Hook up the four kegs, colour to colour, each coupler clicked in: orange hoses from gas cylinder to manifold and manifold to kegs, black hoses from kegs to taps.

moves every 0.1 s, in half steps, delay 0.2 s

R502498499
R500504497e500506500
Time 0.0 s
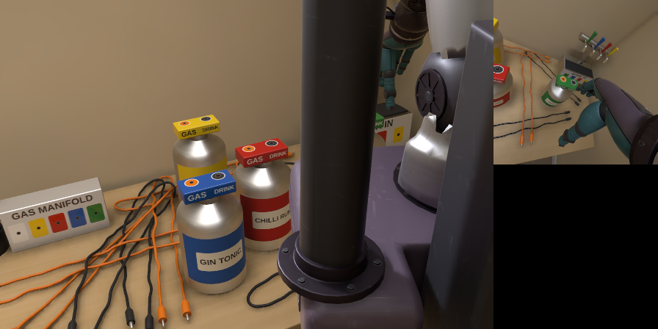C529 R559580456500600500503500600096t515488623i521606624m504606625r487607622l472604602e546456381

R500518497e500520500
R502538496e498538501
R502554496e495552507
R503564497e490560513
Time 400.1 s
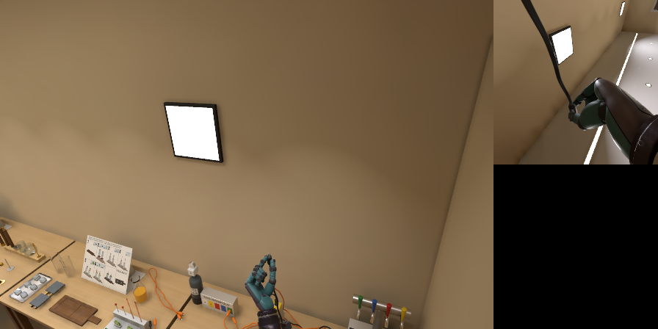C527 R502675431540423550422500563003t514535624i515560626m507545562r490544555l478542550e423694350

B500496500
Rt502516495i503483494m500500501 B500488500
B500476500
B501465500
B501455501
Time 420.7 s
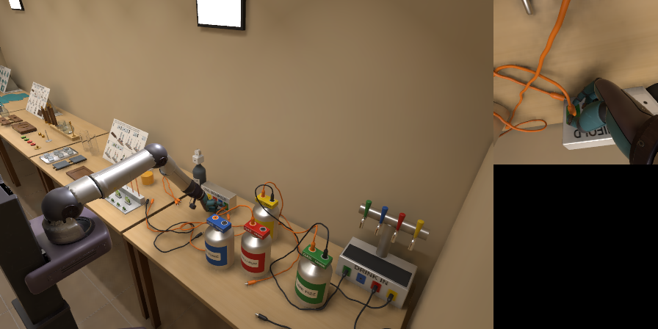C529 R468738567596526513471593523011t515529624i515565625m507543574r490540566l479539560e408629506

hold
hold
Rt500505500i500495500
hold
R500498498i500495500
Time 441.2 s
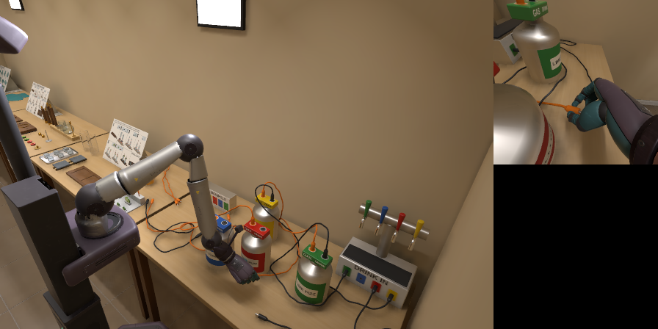C529 R508726449539588529558501418000t518540622i517554623m506545562r490543555l478542550e443600482

R519382492501512533500t497494503i499505503m500498512r500498511l501497509
R511418496501508522500t497495503
Rt498497502i499502502
Rt499501501i500498501r500500503
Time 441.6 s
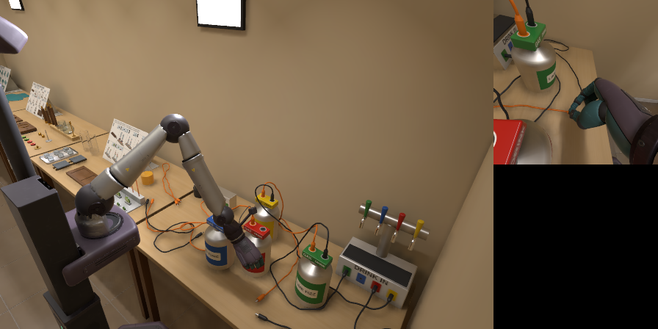C529 R511709447526593525552508415000t518542622i517554623m506544565r490542557l478541552e435589484

R500496500t499504500
Ri500495500
Rt500504500i501495499
Rt500501500i500497499
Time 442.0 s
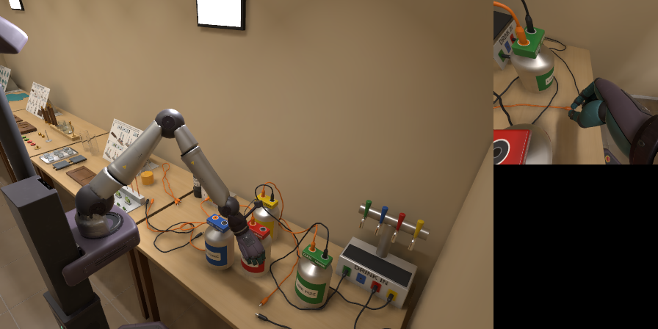C529 R511703447522595524550511414000t515539624i516555626m506543574r490540566l479539559e432586484

Rt501497500i500502500
Rt500491500i499509500
Rt500488500i499511500
Ri499510500
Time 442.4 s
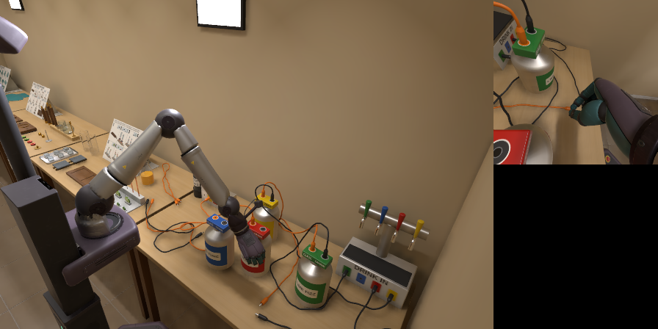C529 R511703447522595524550511414000t515540624i516554625m506543574r490540566l479539559e432586484

hold
hold
R498498498
R499504494500498500500
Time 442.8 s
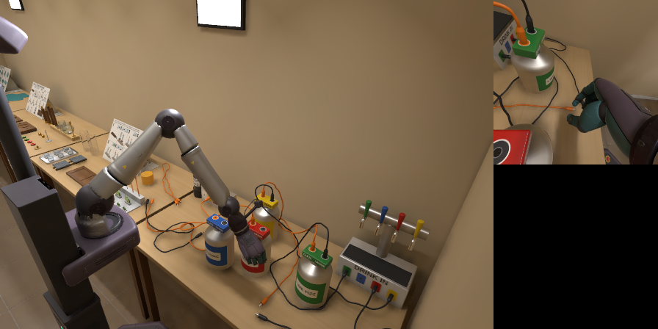C529 R511703447522595524550511414010t515529624i515564626m506543574r490540566l479539559e432586484

R501518484498492500500
R506540468494484499500
R511566453489474498500
R515588442487468498500
R514606440487464497500
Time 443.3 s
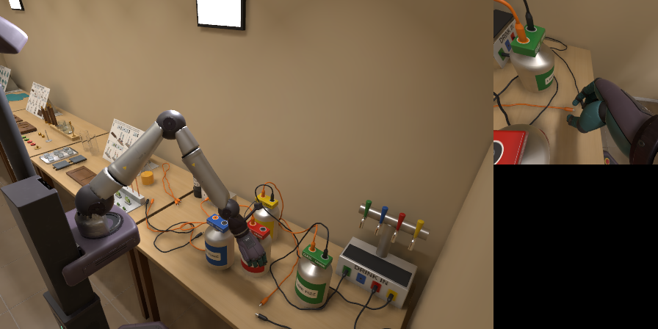C529 R512706445521595524553510416011t515528624i515565626m506543574r490540566l479539559e435587482

R511616447489468496500
R506616462493476497500
R503606477495484497500
R500586488
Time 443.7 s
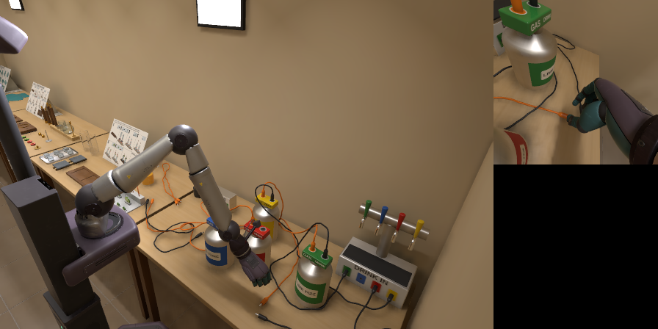C529 R514722436517596521568503426011t515528624i515565626m506543574r490540566l479539559e446596468

R497562495
R497534496
hold
hold
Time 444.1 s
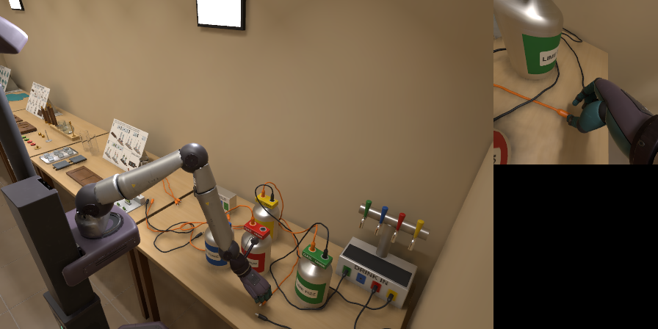C529 R515737433517597520573501431011t515528624i515565626m506543574r490540566l479539559e454609463

R498500500
hold
hold
hold
R500506502
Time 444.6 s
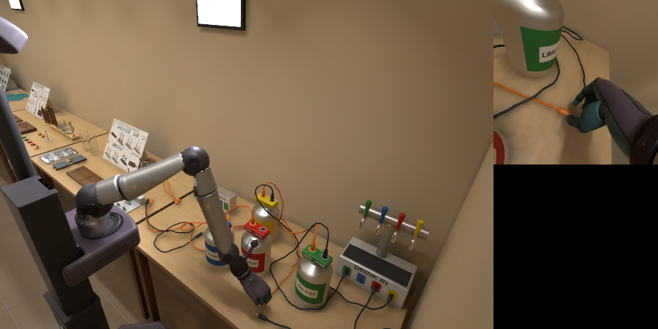C529 R515739433517597520573501431011t515528624i515565626m506543574r490540566l479539559e454611463

R501512506500502500500
R504522507500504500500
R504526507
R503528504500504500500
R500528502
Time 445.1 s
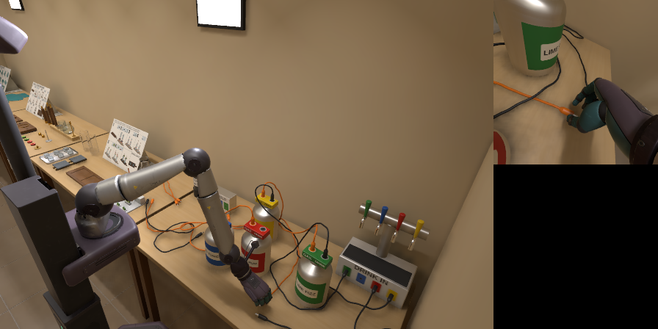C529 R515742434517597520572501430011t515528624i515565626m506543574r490540566l479539559e455613465

R500526502
R498524500
R498518500
R498514500
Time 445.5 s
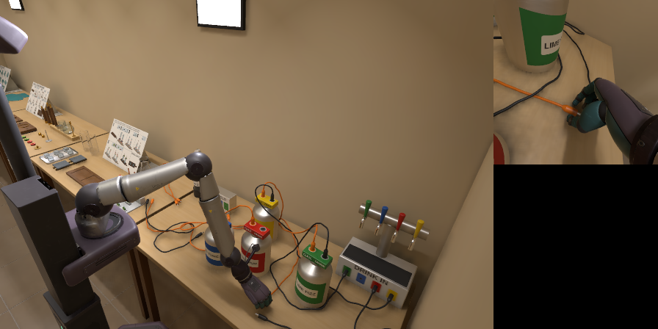C529 R516747434517597519571501429011t515528624i515565626m506543574r490540566l479539559e456618466

hold
hold
hold
R496502501t500506500i500496500
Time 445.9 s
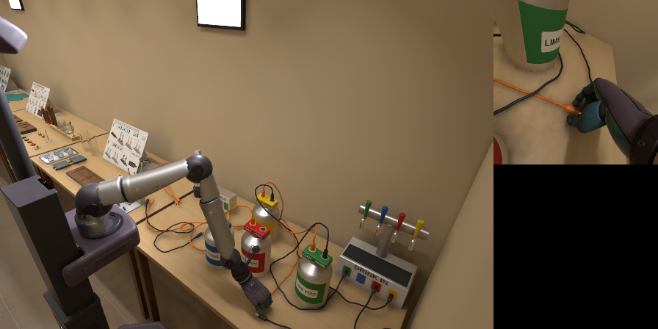C529 R516748434518597519571501429011t515528624i515565625m506543574r490540566l479539559e456620467

R496500501
Ri500495500
R496500501t500505500i501494500
Rt500503500i501494500
Rt501510497i502489496m500500499r500500499l500500499
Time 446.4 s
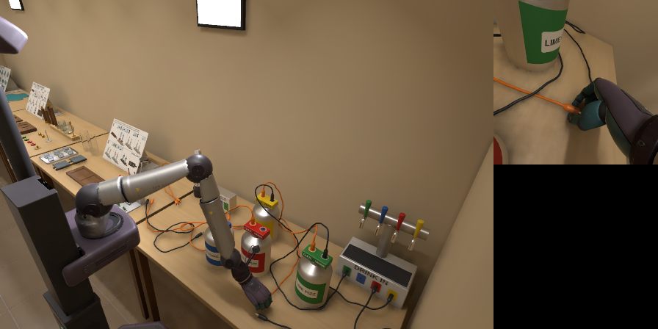C529 R516748434518597519571501429005t515533625i515562626m506543574r490540566l479539559e456620467

Rt502521492i503479491m500500497r500500497l500500497
Rt503529486i505472485
Ri505473487m500500497r500500497l501501497
Rt503526489i505475489m500500497r500500497l501501498
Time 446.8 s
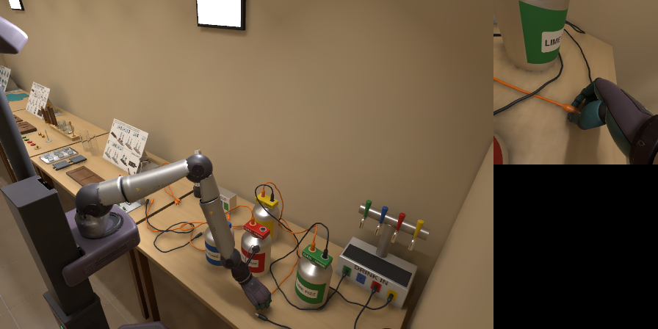C529 R516748434518597519571501429002t515534625i516560625m506544573r490540565l479539558e456620467

Rt502518494i502483494m500500497l501501498
Rt502514496i502487496m500500497r500500497l500500498
Ri502487496m500500497r500500497l500500498
Rm500500497l500500498
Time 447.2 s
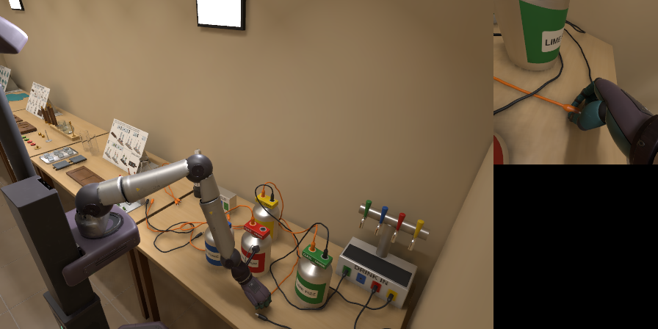C529 R516748434517597519571501429002t515535624i516559625m507544569r490540562l479540555e456620467

R500492500498500502500m500500497r500501497l500501498
R500476502495500505500m500500497l500501498
R503454505491500506500
R504428509487502509500m500501498r499501499l500501499
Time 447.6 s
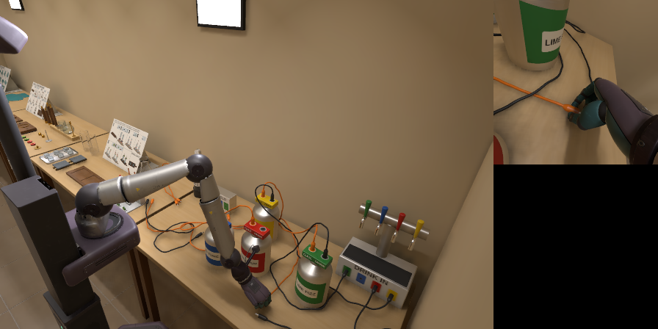C529 R516748434517597519571502429002t515534624i516560626m507544565r490541558l479541552e456619468

R507404513486502511500
R510384516485502515500
R512372520488506519500t502516495i503485495r500501499
R513366522494510522500t502519493i503482493
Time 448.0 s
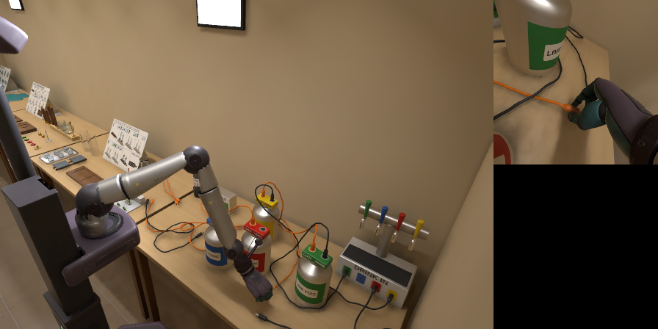C529 R517737435512599512570500429003t515534624i516560626m507545563r490542557l478542551e450611477

R515366525501516524500t503521492i504479492r500501499e453426518
R516366527510520529500t503524490i504476489e462430495
R518368529514526528500t503526489i504474488e470438484
R517368533519532525500t503529487i503471486e476448482
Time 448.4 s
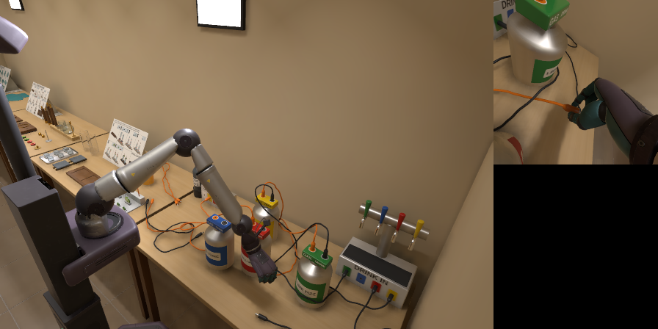C529 R518718439502600509567505426002t515535624i516560626m507545563r490543556l478542551e444602483

R515372536521538520500t504529487
R514376540522544518500
R512390540521548514500
R512406536518548510500
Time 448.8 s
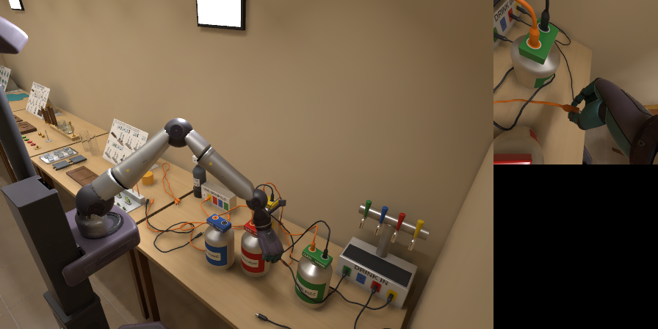C529 R521697444491598519552521417002t515535624i517559626m507545563r490543556l478542551e439592480

R509426533516544507500
R505444525511536504500
R502462518509524502500
hold
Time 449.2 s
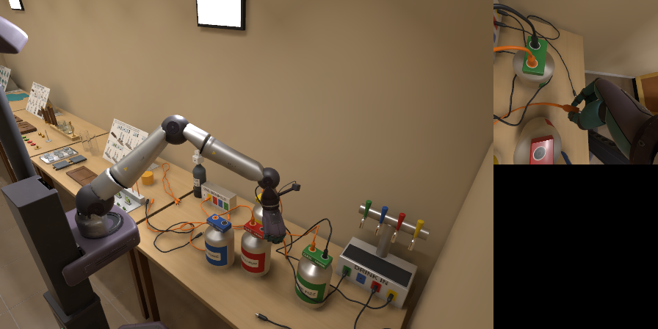C529 R524681451491595531527532409002t515535624i517559626m507545563r490543556l478542551e438590479

hold
hold
Rt505526489i504475489
R498498498t504518493i502483493
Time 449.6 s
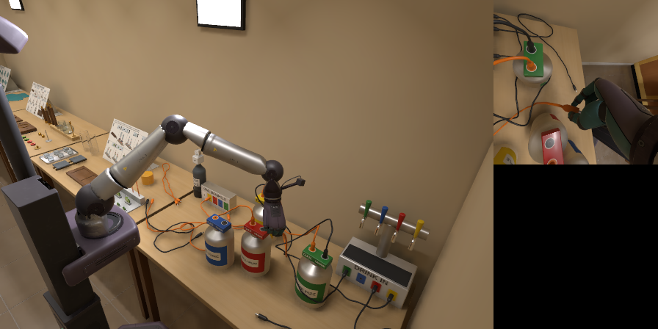C529 R524676453494593535517536408002t515535624i517559626m507545563r490543556l478542551e438590479

Rt504513496i502487496
hold
Rt501514495
Ri502486495
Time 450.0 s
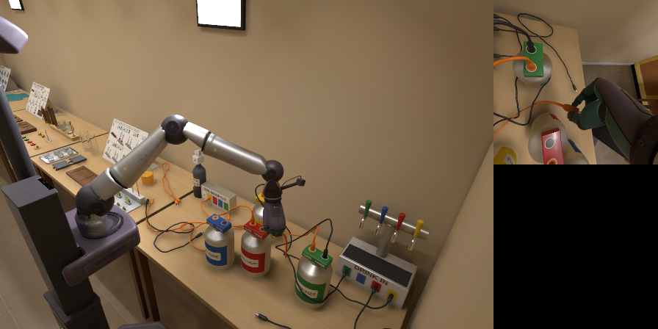C529 R524676453494593536517536408003t517535624i516560626m507545563r490543556l478542551e438590479

Rt498508497i501492497
Rt499510497i502490496
Rt497496502i499502502m500499508r500498507l501497506
Rt498498502i499501502m499499512r500497510l501497509
